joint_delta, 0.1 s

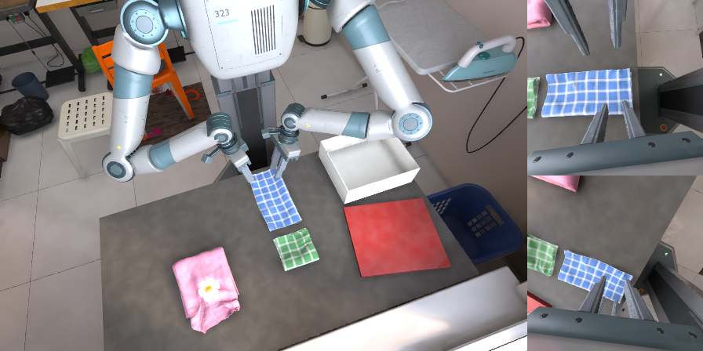R joints 18 34 -70 142 -150 102 -24, 260 -90 119, 3 17 -98, -96 -28 -8, 43. L joints 55 22 -127 132 18 -71 48, 238 24 53, 8 -29 -95, -99 -16 -3, 32. Torso joints 828. Base. Camera 865 -131 1048, -53 9 -85, 27 96 -7

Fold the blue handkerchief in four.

R476494510506494506555500 L471503486494469517437500 B500500500
